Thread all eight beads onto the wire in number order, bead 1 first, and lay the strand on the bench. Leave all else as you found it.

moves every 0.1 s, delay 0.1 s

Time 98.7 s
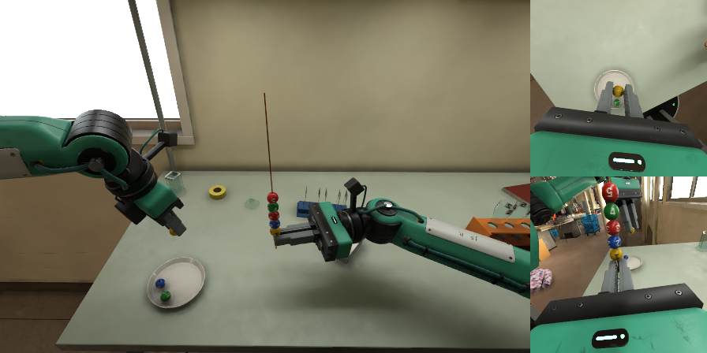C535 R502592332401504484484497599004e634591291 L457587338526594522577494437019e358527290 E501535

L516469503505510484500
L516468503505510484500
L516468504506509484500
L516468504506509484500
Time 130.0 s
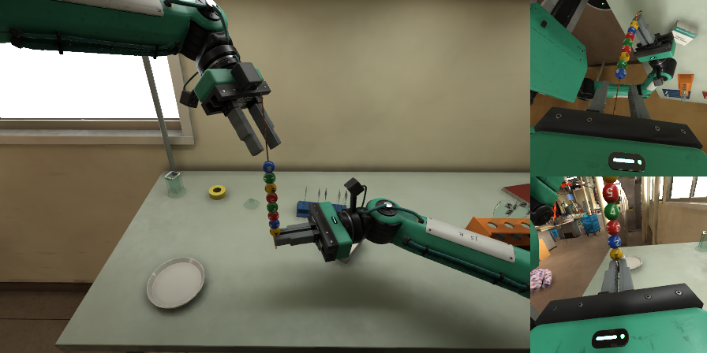C535 R502592332401504484484497599004e634591291 L498544339549570448563513577034e402495303 E501535

L473468513
R500500502500502496500 L469465509
R500502505500504491500 L468464506e492496492
R501503507500506486500 L473470504e495496493
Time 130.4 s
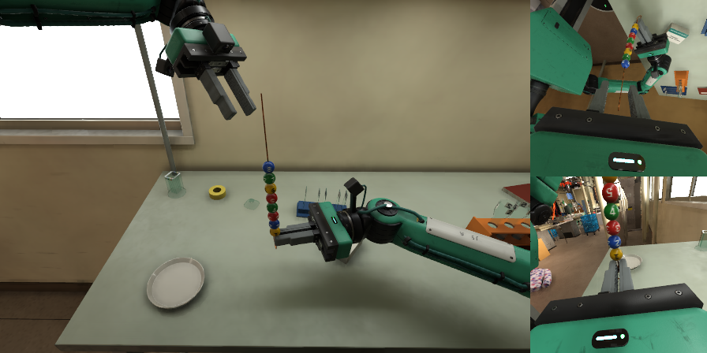C535 R502592333401508486486498599004e635587291 L487530344550570448563513577034e399494300 E501535

R502504508500507483500 L480479503e498499497
R502504510500507482500 L489489501e500501500
R502504510500507482500
R503505510500507482500
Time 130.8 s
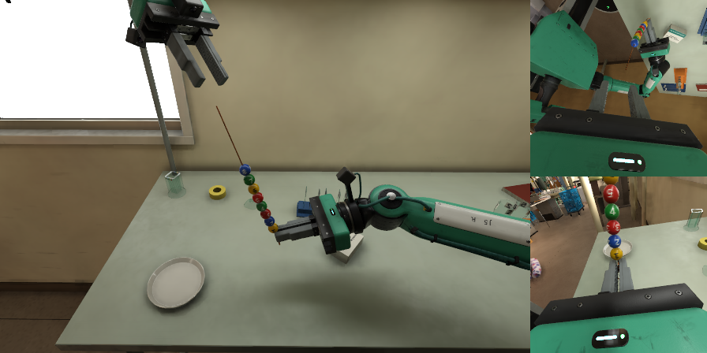C535 R503594337404529494494500600004e636573294 L480522346549570448563513577034e398493299 E501535

R503506510500507482500
R503508510499507482500
R503509510499508482500
R503510511498508482500
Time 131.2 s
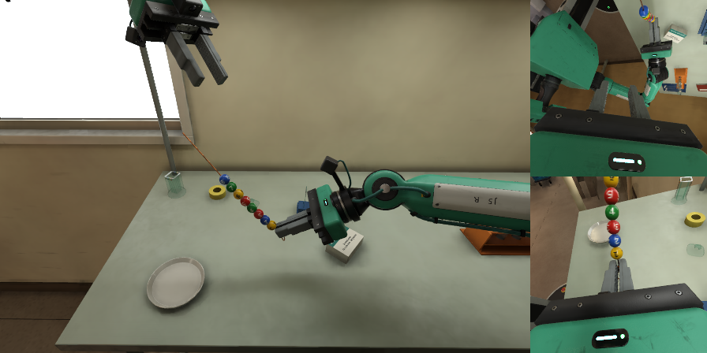C535 R504597342415553503505502600004e633553299 L480522346549570448563513577034e398493299 E501535

R503512510498508482500
R503513510498508482500e471458513
R503514510498508482500
R503515509497507482500
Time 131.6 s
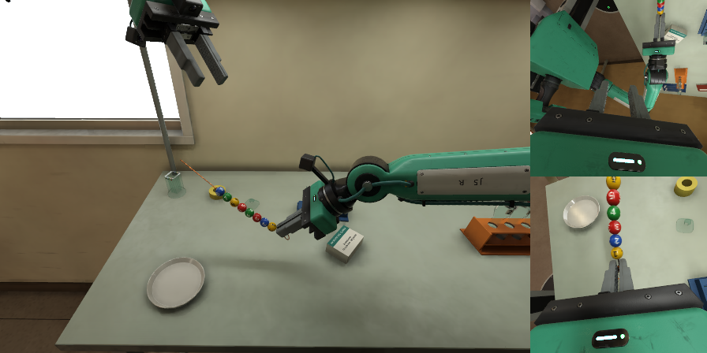C535 R506603347433574510517502598004e623534304 L480522346549570448563513577034e398493299 E501535

R502516508497507482500
R502517506497506482500
R502519504496505482500
R501521503495504482500
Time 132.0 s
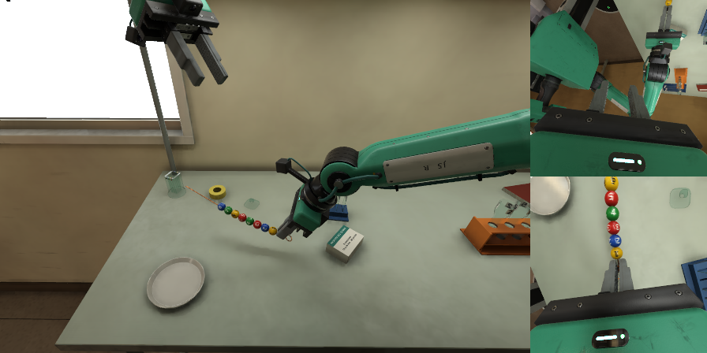C535 R507611351460591511528501596004e604520312 L480522346549570448563513577034e398493299 E501535

R501521502495503482500
R501518501495502482500e457495515
R501514500495501483500e458497513
R500508499495501486500
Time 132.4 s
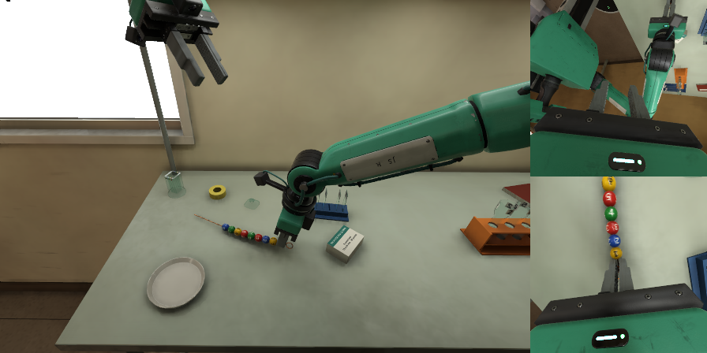C535 R508620352487599504532500595004e586517318 L480522346549570448563513577034e398493298 E501535

R500504499497500489500
R501501499498500494500
hold
R501499499500500500500
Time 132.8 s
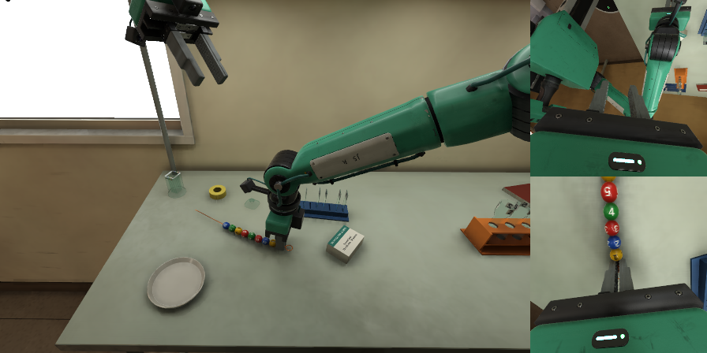C535 R508622352500600500533500594004e580517319 L480522346549569448563513577034e398493298 E501535

hold
hold
hold
L501499499
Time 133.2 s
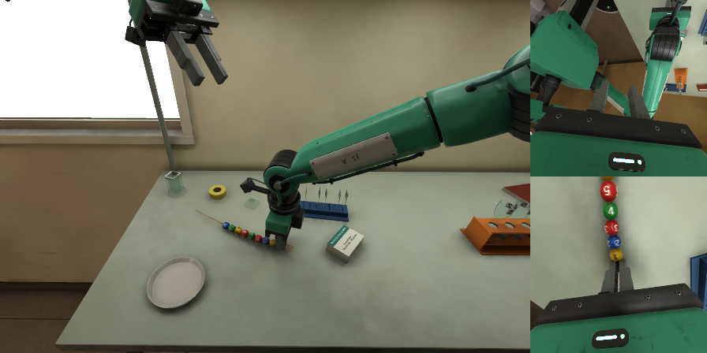C535 R508622352500600500533500594004e580517319 L480522346549569448563513577034e398493298 E501535

L502499499
hold
hold
hold
R500499499500500500514
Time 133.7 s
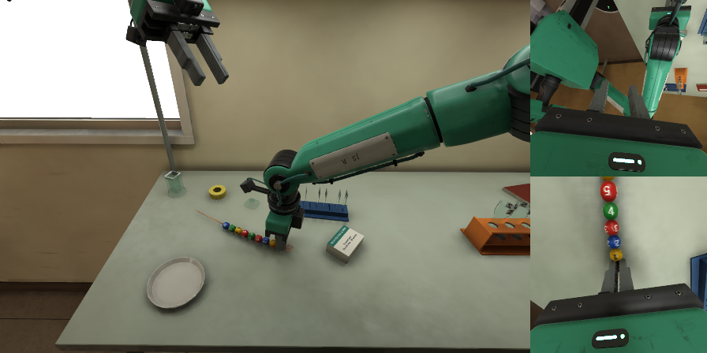C535 R508622352500600500533500594004e580517319 L480522346549569448563513577034e398493299 E501535

hold
hold
hold
R501492499
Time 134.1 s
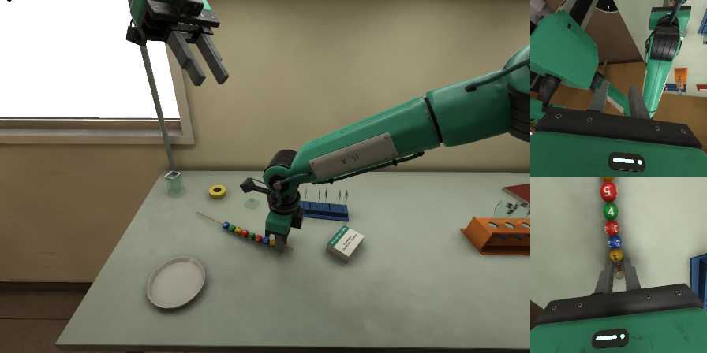C535 R508622352500600500533500594018e580517319 L480522346549569448563513577034e398493299 E501535

R501478498
R502465494
R505456487
R507457484e514477483
